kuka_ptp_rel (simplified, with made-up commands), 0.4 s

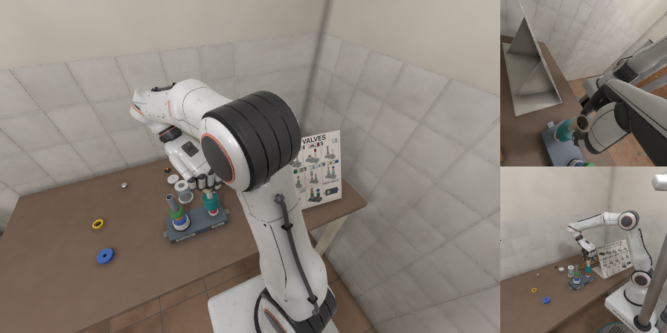R joints -19 18 94 -56 131 120, 472 86 206, 0 0 -100, -85 -53 0, 24, tips 20 35 177, 21 98 179, 9 64 89, -14 59 80, -31 59 72. Torso joints 519. Base. Camera 16 125 737, 64 -28 -71, -40 -92 0

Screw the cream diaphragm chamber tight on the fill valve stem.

PTP_REL {A1 -9.05, A2 -12.45, A3 15.81, A4 -6.64, A5 -24.54, A6 -20.17}
GRIP(29.7)
SET_thumb({thumb_x 0.6, thumb_y -3.5, thumb_z 0.0})
SET_index({index_x 0.0, index_y 3.7, index_z 0.0})
SET_middle({middle_x 0.0, middle_y -1.8, middle_z 12.6})
SET_ring({ring_x 0.3, ring_y -1.2, ring_z 7.5})
SET_little({little_x 0.2, little_y -2.3, little_z 5.9})
